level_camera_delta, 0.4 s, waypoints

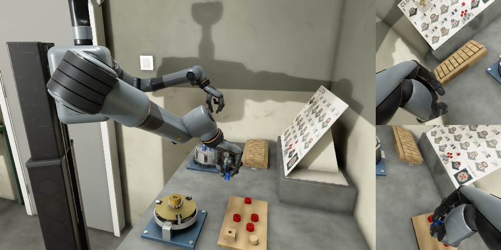R 119 390 726, 0 100 0, 91 0 41, 7, tips 17 37 123, 25 59 124, 6 62 124, -14 43 57. L 139 320 1284, 0 100 1, -96 0 30, 13, tips 17 -32 124, 25 -62 124, 6 -61 124, -13 -40 66. Base. Camera 524, 0 30 95, 100 1 0

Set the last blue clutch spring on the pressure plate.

R498470616500444500493t501512496i500495499m500492497r500500500 L500500500500500500501t500500500i500500500m500500500r500500500 B500500500
